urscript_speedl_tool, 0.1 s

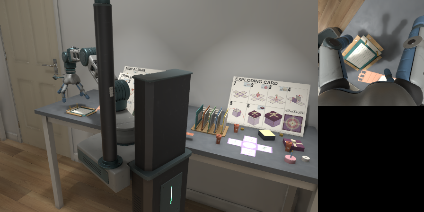R -554 462 1434, 0 100 0, 42 0 91, 132, tips 0 -75 158, 124 0 138, 0 75 157, -124 0 138. Base. Camera 557, 1 33 94, 100 -3 0

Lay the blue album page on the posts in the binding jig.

speedl(in_tool([0.000, 0.000, 0.000, 0.00, 0.00, 0.00]), a=5)
rq_move(45)
set_thumb([0.000, 0.000, 0.000])
set_index([0.000, 0.000, 0.000])
set_middle([0.000, 0.000, 0.000])
set_ring([0.000, 0.000, 0.000])
set_base([0.000, 0.000, 0.00])
